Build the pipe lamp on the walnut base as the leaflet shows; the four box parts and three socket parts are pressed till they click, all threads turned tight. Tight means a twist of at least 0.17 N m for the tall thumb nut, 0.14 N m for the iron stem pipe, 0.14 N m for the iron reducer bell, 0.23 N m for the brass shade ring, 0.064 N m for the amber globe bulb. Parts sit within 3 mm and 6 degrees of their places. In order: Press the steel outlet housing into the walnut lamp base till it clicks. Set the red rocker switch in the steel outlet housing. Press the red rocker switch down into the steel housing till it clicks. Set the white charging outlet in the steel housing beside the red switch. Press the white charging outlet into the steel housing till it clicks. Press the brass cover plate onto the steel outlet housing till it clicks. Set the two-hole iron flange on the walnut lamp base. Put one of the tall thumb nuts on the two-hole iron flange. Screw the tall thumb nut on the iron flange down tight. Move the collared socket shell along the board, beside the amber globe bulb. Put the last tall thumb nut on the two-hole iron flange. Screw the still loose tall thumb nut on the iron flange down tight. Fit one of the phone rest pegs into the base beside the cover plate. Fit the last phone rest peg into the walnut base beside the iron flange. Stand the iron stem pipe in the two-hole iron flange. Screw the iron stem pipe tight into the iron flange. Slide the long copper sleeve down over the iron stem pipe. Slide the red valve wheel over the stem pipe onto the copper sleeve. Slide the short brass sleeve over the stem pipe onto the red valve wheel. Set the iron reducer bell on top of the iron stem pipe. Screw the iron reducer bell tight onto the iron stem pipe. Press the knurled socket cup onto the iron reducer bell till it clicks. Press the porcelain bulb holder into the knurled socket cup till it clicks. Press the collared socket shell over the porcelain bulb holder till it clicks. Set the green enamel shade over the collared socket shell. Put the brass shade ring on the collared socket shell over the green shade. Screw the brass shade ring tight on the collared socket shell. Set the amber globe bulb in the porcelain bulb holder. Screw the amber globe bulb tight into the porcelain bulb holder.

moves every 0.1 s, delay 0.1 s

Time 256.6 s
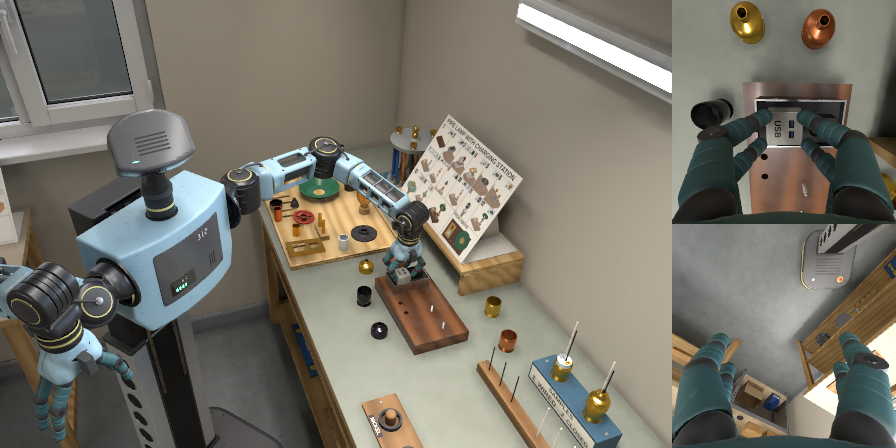C536 R404687388500600500552500586112t519434631i519566631m481566631r481434631e336652416 L549769558496599516594498534025t518521629i519480629m481472631r481529631e492696594

Lt500508501i500490501m500494500r500506500
Lt500508501i500491501m500497500r500503500
Lt500506501i500493501r500501500
L499499500499500500500t500503501i500496501
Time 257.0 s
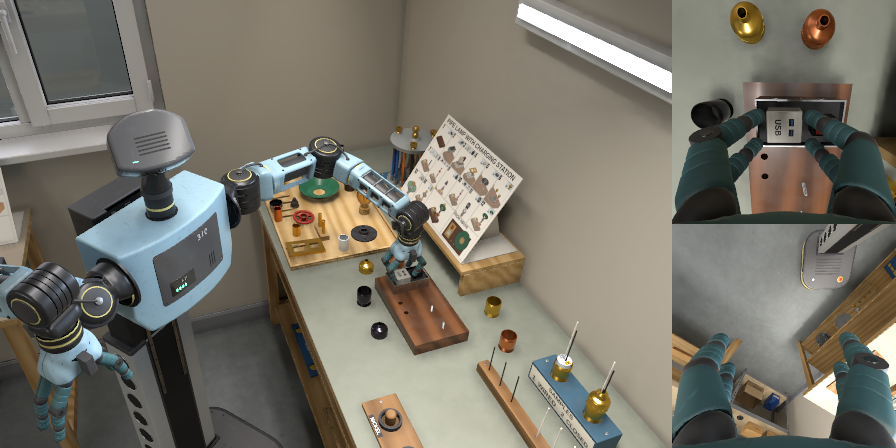C536 R404687388500600500552500586112t519434631i519566631m481566631r481434631e336652416 L549769558496599516594498534042t518529630i519471630m481468631r481533631e492696594

L499496501496500499500
L499494501491500498500t501501501
L499494502488500496500
L499496502487500496500
